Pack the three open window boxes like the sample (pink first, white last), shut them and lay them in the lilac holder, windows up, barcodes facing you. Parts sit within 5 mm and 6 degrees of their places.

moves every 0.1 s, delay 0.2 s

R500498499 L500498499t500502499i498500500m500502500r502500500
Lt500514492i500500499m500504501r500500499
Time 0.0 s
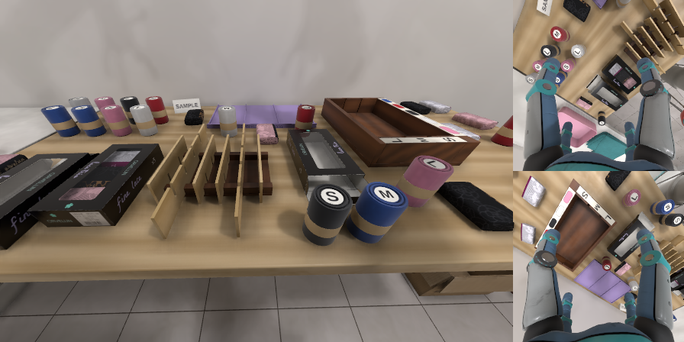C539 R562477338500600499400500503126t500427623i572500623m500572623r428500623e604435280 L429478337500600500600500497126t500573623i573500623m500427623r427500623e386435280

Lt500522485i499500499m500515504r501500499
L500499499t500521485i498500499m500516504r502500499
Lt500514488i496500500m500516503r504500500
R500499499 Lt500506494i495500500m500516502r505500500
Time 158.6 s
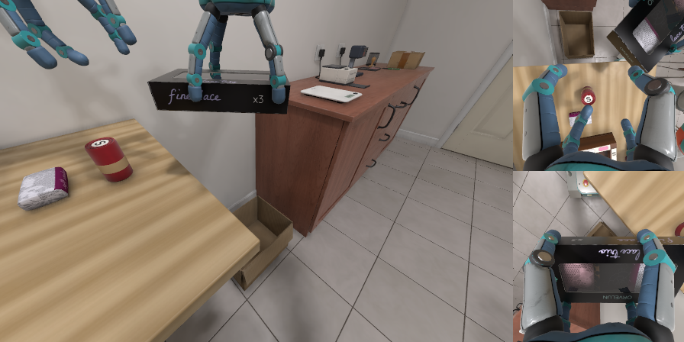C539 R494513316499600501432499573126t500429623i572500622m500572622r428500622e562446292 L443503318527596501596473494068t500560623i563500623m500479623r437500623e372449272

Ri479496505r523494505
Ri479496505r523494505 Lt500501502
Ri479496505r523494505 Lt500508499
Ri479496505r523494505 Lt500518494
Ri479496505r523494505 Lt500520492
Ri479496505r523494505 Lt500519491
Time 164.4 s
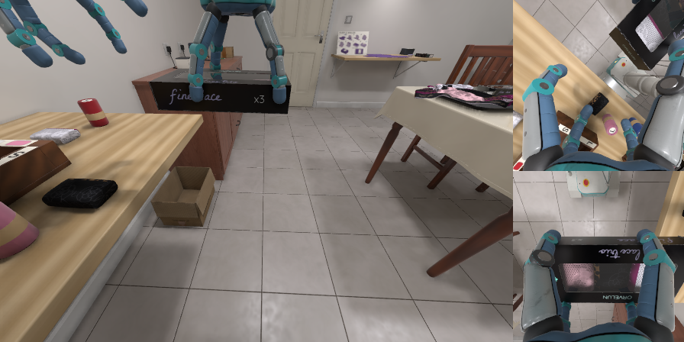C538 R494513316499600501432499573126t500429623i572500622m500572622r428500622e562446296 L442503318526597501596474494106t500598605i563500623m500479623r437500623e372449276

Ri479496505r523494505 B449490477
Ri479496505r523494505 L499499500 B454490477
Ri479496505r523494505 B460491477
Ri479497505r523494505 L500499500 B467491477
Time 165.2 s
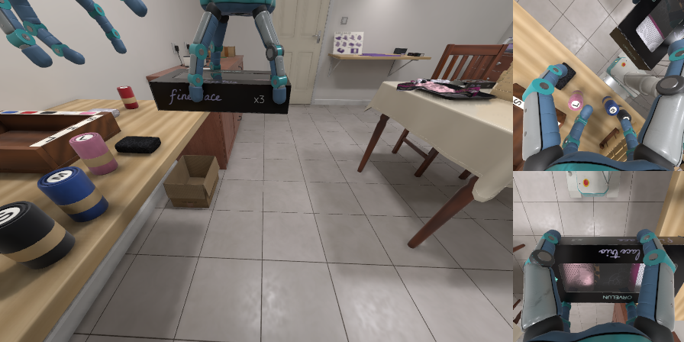C538 R494513316499600501432499573126t500429623i572500622m500572622r428500622e562446294 L442503318526597501596474494106t500598605i563500623m500479623r437500623e372449273

R499498500i479497505r523494505 L499498499 B499491489
R499499500i479497505r523494505 L499499500 B500491503
Ri479497505r523494505 B500490512
Ri479497505r523494505 B501490521
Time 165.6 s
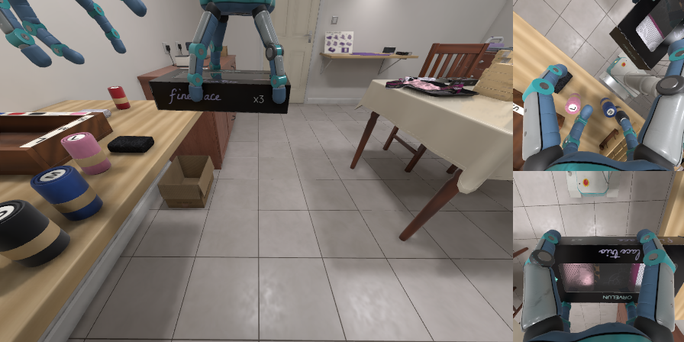C539 R494513316499600501432499573126t500429623i572500622m500572622r428500622e562446292 L442503318526597501596474494106t500598605i563500623m500479623r437500623e372449272

Ri479497505r523494505 B501491527
Ri479497505r523493505 B500492533
Ri479497505r523493505 B500493536
Ri479497505r523493505 B500494538
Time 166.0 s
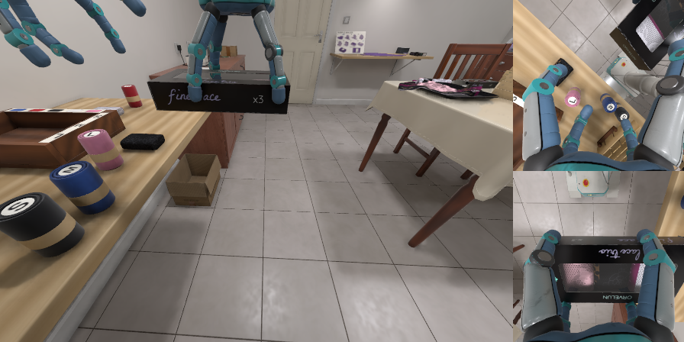C539 R494513315499600501432499573126t500429623i572500622m500572622r428500622e562446292 L442503318526597501596474494106t500598605i563500623m500479623r437500623e372449272

R500499500i479497505r523493505 L500499499 B500496542
R499499500i479497505r523493505 L499499499500499500500 B500497546
Ri479497505r523493505 B500499550
Ri479497505r523493505 B500501554
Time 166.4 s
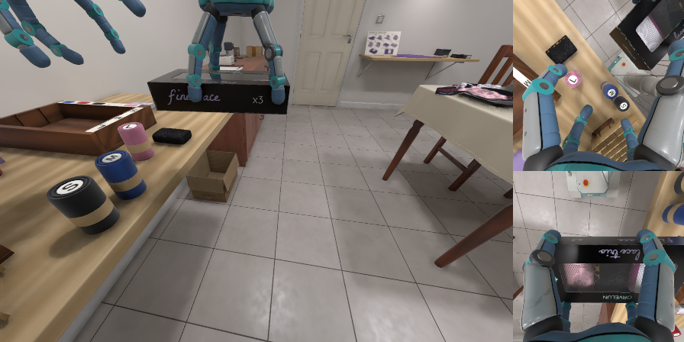C538 R493513316499600501432499573126t500429623i572500622m500572622r428500622e563446292 L441503318526597501596474494106t500598605i563500623m500479623r437500623e373449274

Ri479497505r523493505 B500502558
Ri479497505r523493505 B500504563
R499498500i479497505r523493505 L499499500 B500507566
Ri479497505r523493505 B501509568
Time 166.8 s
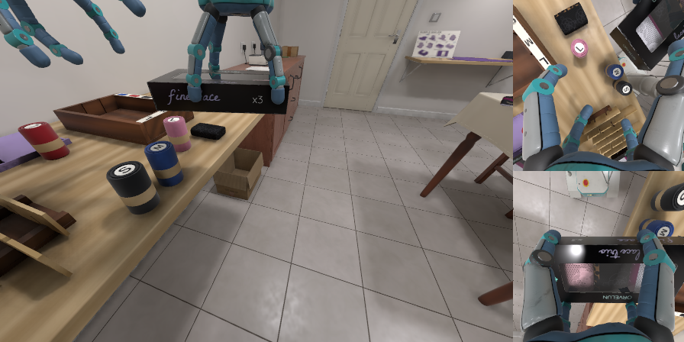C538 R493513316499600501432499573126t500429623i572500622m500572622r428500622e563446291 L441503318526597501597474495106t500598605i563500623m500479623r437500623e373449275

Ri479497505r523493505 B501511571
Ri479497505r523493505 B500514572
Ri479497505r523493505 B500517573
R500499499i479497505m499476505r523493505 L500498499 B501519580
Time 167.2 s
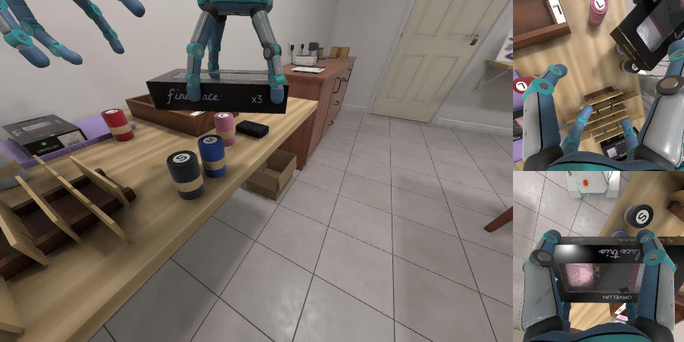C539 R493513316499600501432499573126t500429623i572500622m500572622r428500622e563446291 L441503318526597501597474495106t500598605i563500623m500479623r437500623e373449275

Ri479497505r523493505 B502522582
Ri479497505r523493505 B503525577
Ri479497505r523493505 B502527574
Ri479497505r523493505 B502531570
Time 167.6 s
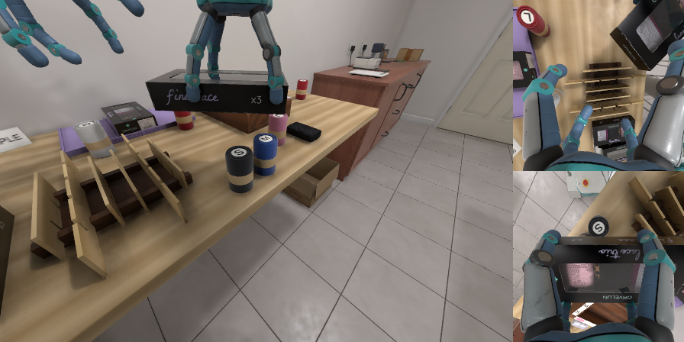C538 R493513316499600501432499573126t500429623i572500622m500572622r428500622e564446290 L441503318526597501596474495106t500598605i563500623m500479623r437500623e374449276

Ri479497505r523493505 B502533573
Ri479497505r523493505 B502536576
Ri479497505r523493505 B502539566
R501498500i479497505r523493505 B501543563
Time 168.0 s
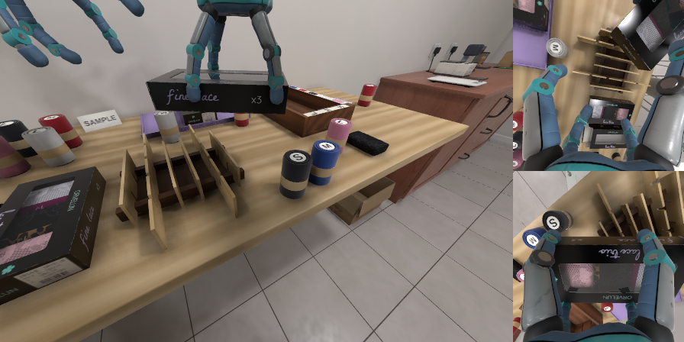C538 R493513316499600501432499573126t500429623i572500622m500572622r428500622e564446290 L441503318526597502597474495106t500598605i563500623m500479623r437500623e374449276

Ri479497505r523493505 B501545561
Ri479497505r523493505 B500549561
Ri479497505r523493505 B500551560
R500499500i479497505r523493505 B500555558
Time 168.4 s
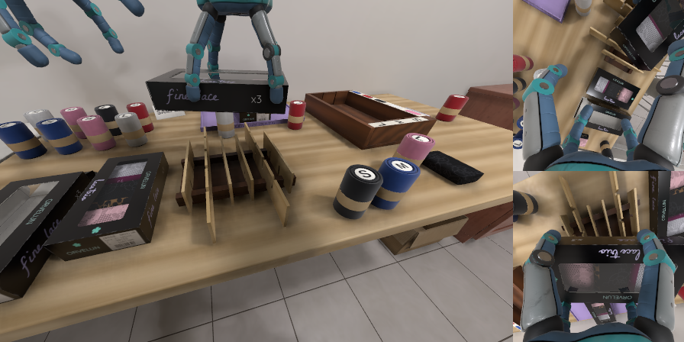C538 R493513316499600501432499573126t500429623i572500622m500572622r428500622e563446290 L441503318526597501597474495106t500598605i563500623m500479623r437500623e373449275

Ri479497505r523493505 B500558555
Ri479497505r523493505 B499560554
Ri479497505r523493505 L499499500 B498563551
Ri479497505r523493505 B498566547
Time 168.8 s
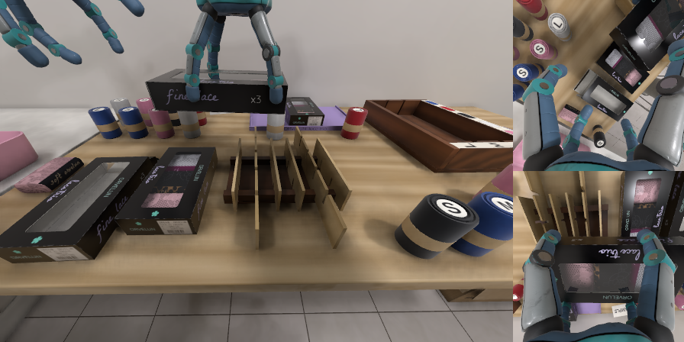C539 R493513316499600501432499573126t500429623i572500622m500572622r428500622e563446290 L441503318526597501597474495106t500598605i563500623m500479623r437500623e373449275

Ri479497505r523493505 L500499500 B499569544
Ri479497505r523493505 B499571541
Ri479497505r523493505 B500574538
Ri479497505r523493505 B500574551
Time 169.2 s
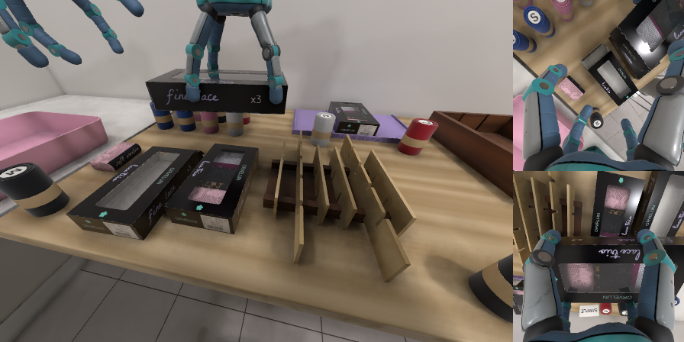C538 R493513316499600501432499573126t500429623i572500622m500572622r428500622e562446291 L441503318526597502597474495106t500598605i563500623m500479623r437500623e373449274

Ri479497505r523493505 B502574576
R494498497i479497505r523493505 L494499498 B507577565
Ri479497505r523493505 L498501503500500500500 B511579529
R506499502i479497505r523493505 L506499502 B509579517
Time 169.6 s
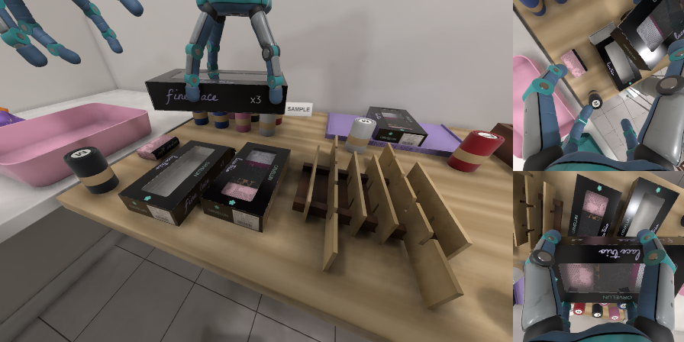C538 R493513316499600501432499573126t500429623i572500622m500572622r428500622e564446291 L441503318526597502597474495106t500598605i563500623m500479623r437500623e374449275

R503497498i479497505r523493505 B508580512
Ri479497505r523493505 B507581506
Ri479497505r523493505 L500499500 B505583502
R502499500i479497505r523493505 L502498500500501500500 B505583497
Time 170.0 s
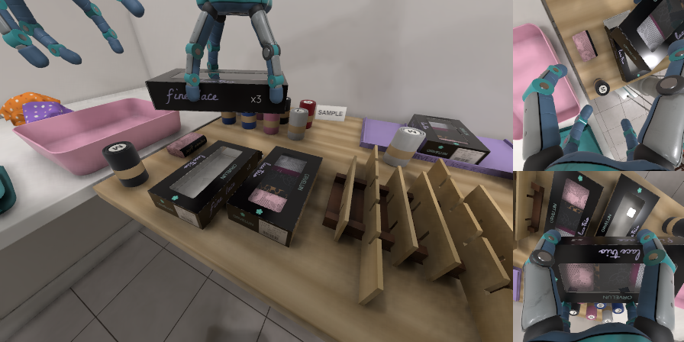C538 R493513316499600501432499573126t500429623i572500622m500572622r428500622e562446292 L441503318525597502597475495106t500598605i563500623m500479623r437500623e372449273

Ri479497505r523493505 B504584498
Ri479497505r523493505 B504585493
Ri479497505r523493505
R502498499i479497505r523493505
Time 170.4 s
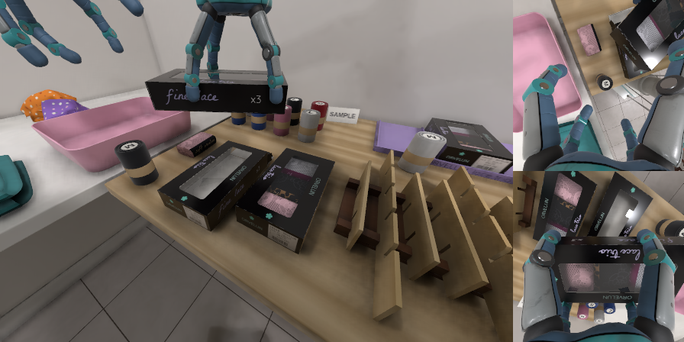C539 R493513316499600501432499573126t500429623i572500622m500572622r428500622e561446293 L441503318526597502597474494106t500598605i563500623m500479623r437500623e372449270

Ri479497505r523493505
Ri479497505r523493505
Ri479497505r523493505
Ri479497505r523493505
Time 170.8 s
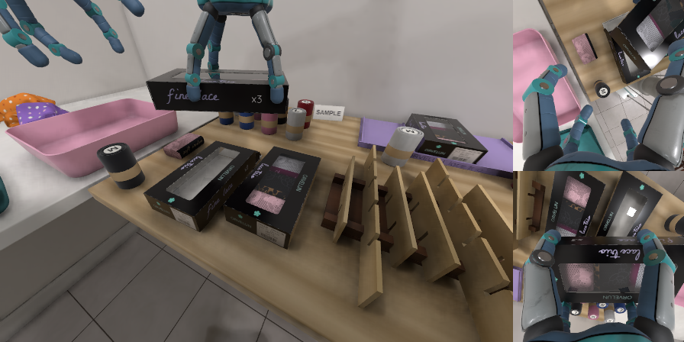C539 R493513316499600501432499573126t500429623i572500622m500572622r428500622e562446291 L441503318525597501597475494106t500598605i563500623m500479623r437500623e372449273

Ri479497505r523493505
Ri479497505r523493505 L503498499
Ri479497505r523493505
Ri479497505r523493505
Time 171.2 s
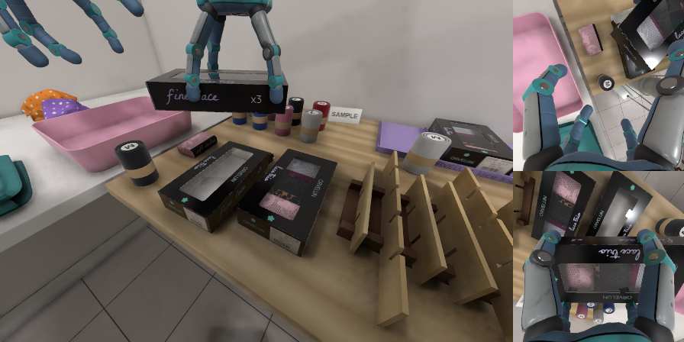C539 R493513316499600501432499573126t500429623i572500622m500572622r428500622e559446294 L441503319526597502597474494106t500598605i563500623m500479623r437500623e370449267

R499498499500501500500i479497505r523493505 L498499499 B501500500
R509499503500506500500i479497505r523493505
R526502510500514500500i479497505r523493505 L506500504500501500500
R541501509501523499500i479497505r523493505 L507497498
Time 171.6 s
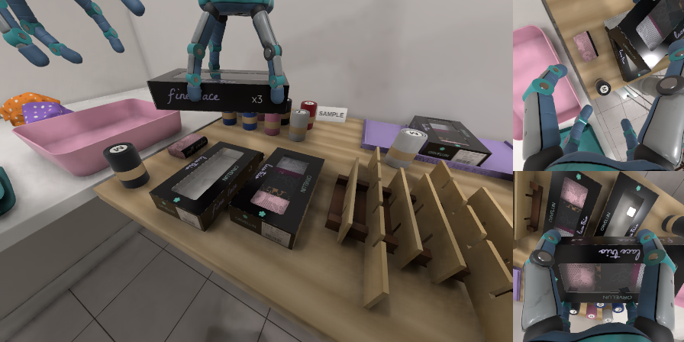C538 R494513316499600501433499575126t500429623i572500622m500572622r428500622e562446293 L441503319526597502596474494106t500598605i563500623m500479623r437500623e372449272

R546502512500528499500i479497505r523493505 L502498500500501500500
R549503515500531500500i479497505r523493505e536495496 L500499500
R549503515500531500500i479497505r523493505e534494494 L499498498
R548503514501531499500i479497505r523493505e531498494 L497498496500499500500
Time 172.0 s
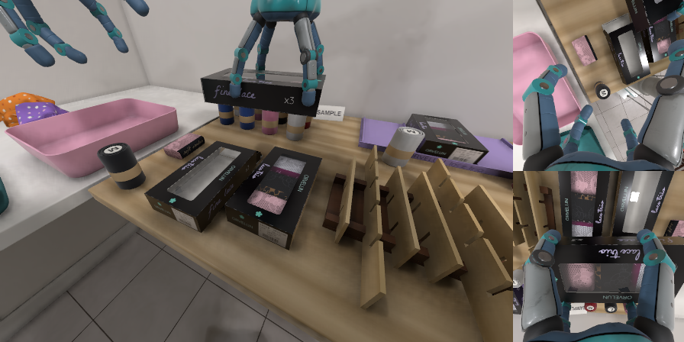C539 R511515321501600501464499593126t500429623i572500622m500572622r428500622e573445292 L442503319526597501596475493106t500598605i563500623m500478623r437500623e373449272

R548504515500531499500i479497505r523493505e530500493 L497499497
R549504516500531499500i479497505r523493505 L498500499
R549503517501531500500i479497505r523493505
R550503515501531500500i479497505r523493505
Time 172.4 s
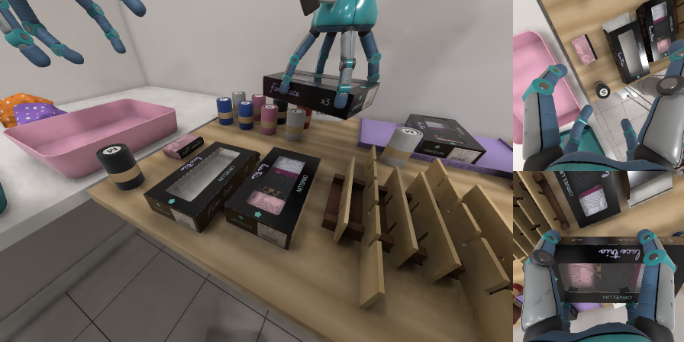C539 R532517328502600501510499599126t500429623i572500622m500572622r428500622e588444290 L441503318526597501597475494106t500598605i563500623m500478623r437500623e372449272

R550503515500531499500i479497505r523493505
R551503515500532499500i479497505r523493505 L500498499
R550504515501532499500i479497505r523493505e518503492
R550503515501531499500i479497505r523493505e515503493
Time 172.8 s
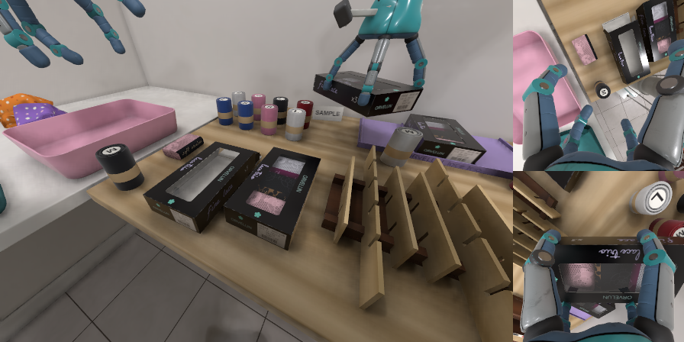C539 R554519336503600500555499584126t500429623i572500622m500572622r428500622e599445286 L441503318526597501597475494106t500598605i563500623m500478623r437500623e372449272

R549503515501531499500i479497505r523493505e513505494
R547509514500529500500i479497505r523493505e510508496
R541514512500525500500i479497505r523493505
R526518508501516499500i479497505r523493505
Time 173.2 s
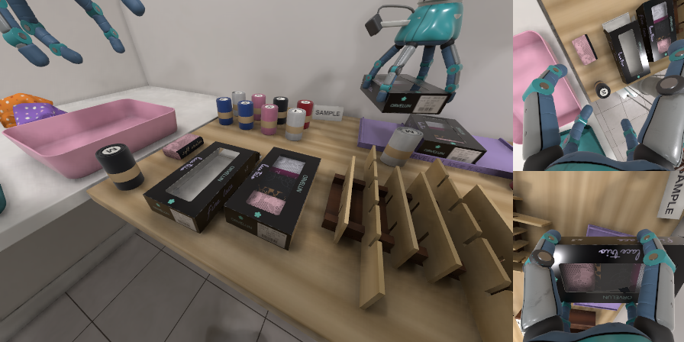C539 R575522343504600498587497548126t500429623i572500622m500572622r428500622e607447283 L441503318526597501597475494106t500598605i563500623m500478623r437500623e372449272

R511519503501507499500i479497505r523493505
R503512500i479497505r523493505
Ri479497505r523493505
Ri479497505r523493505
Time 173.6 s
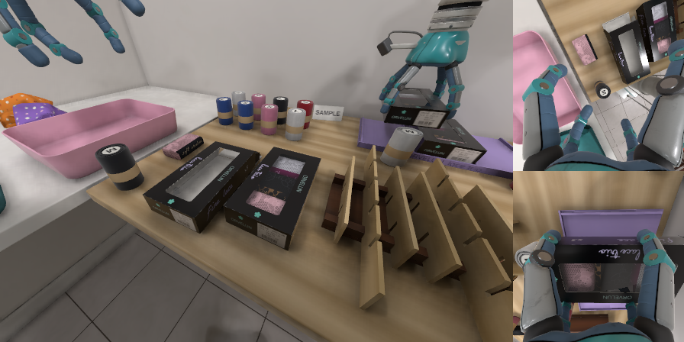C539 R585530346504600498596497529126t500429623i572500622m500572622r428500622e608453283 L441503318526597501597475494106t500598605i563500623m500478623r437500623e372449272

R499498498500500500500i479497505r523493505
Ri479497505r523493505
R499498500i479497505r523493505
R491499504i479497505r523493505
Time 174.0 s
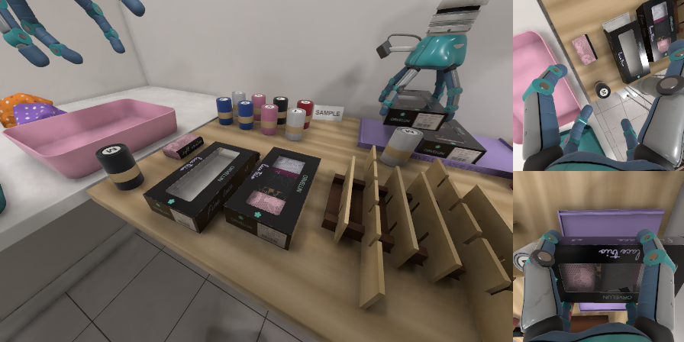C539 R585531346504600498596497529126t500429623i572500622m500572622r428500622e608453283 L441503318526597501597475494106t500598605i563500623m500478623r437500623e372449272

R482501509i479497505r523493505
R480507510i479497505r523493505
R484514508501499501500i479497505r523493505
R492519504i479497505r523493505
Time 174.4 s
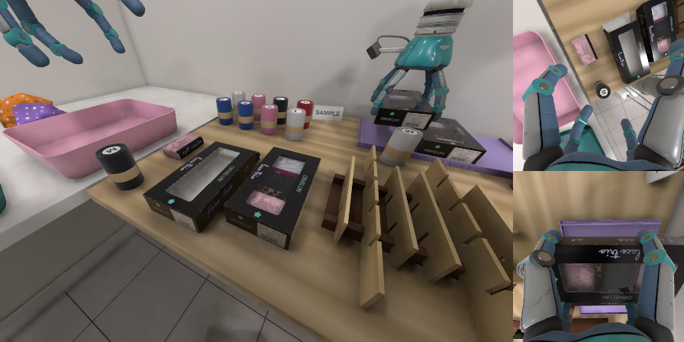C539 R580531349504600498595497530126t500429623i572500622m500572622r428500622e605455285 L441503318526597501597475494106t500598605i563500623m500478623r437500623e372449272

R498521501501500501500i479497505r523493505
R500516499502500503500i479497505r523493505
R501509499503500505500i479497505r523493505
R502505499503500506500i479497505r523493505
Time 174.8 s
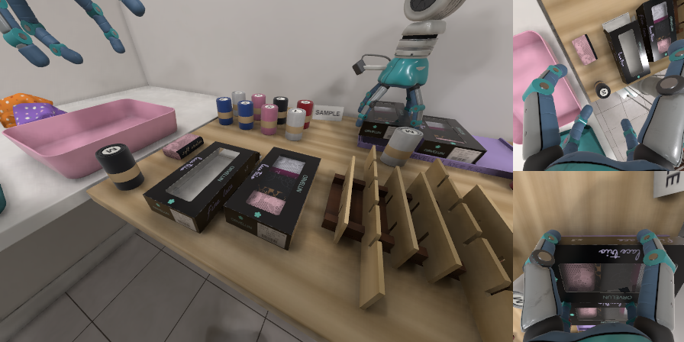C539 R577540350502600499595498530126t500429623i572500622m500572622r428500622e601461288 L441503318526597501597475494106t500598605i563500623m500478623r437500623e372449272

R501504498502500506500i479497505r523493505e507502497
R501502499i479497505r523493505
R500499499501500501500i479497505r523493505
Ri479497505r523493505
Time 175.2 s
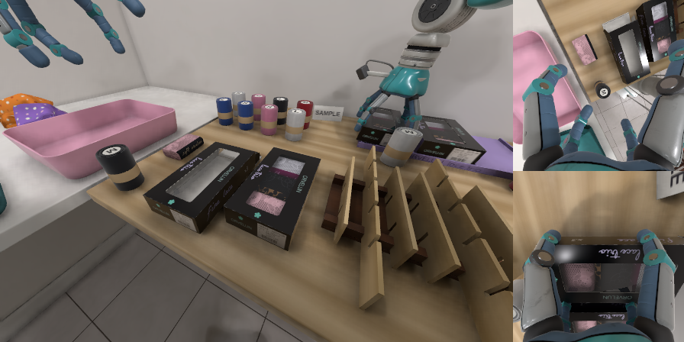C539 R577544350494600502595505530126t500429623i572500622m500572622r428500622e604463286 L441503318526597501597475494106t500598605i563500623m500478623r437500623e372449272

Ri479497505r523493505
Rt500517504i483497505m500481505r518497505
R500499499t500506502i494499502m500493502r507498502
Rt500499500i501500500m500501500r499500500
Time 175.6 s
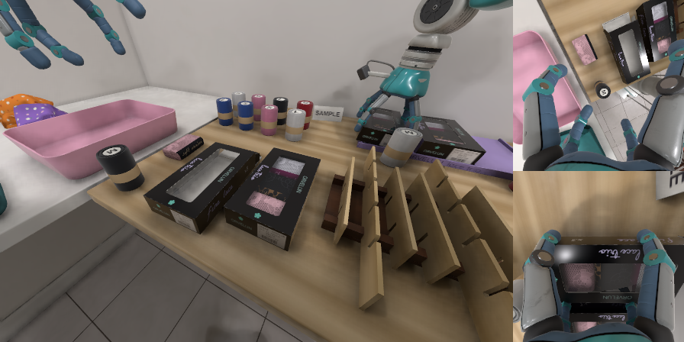C539 R577544350493600502595506530126t500429623i572500622m500572622r428500622e605463286 L441503318526597501597475494106t500598605i563500623m500478623r437500623e372449272

Rt500498500i502500500m500502500r498500500
Rt500498500i502500500m500502500r498500500
Rt500498499i502500499m500502499r498500499
Rt500491494i508500495m500508495r492500495
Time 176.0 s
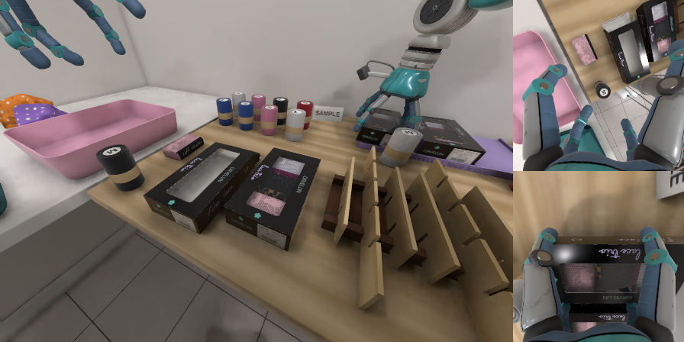C539 R577544350493600502595506530126t500425621i577500621m500576621r424500621e605463286 L441503318526597501597475494106t500598605i563500623m500478623r437500623e372449272

Rt500491493i508500494m500509494r491500494
Ri507500495
Rt500498499i502500498m500502498r498500498
Rt500501502i500500501m500499501r501500501
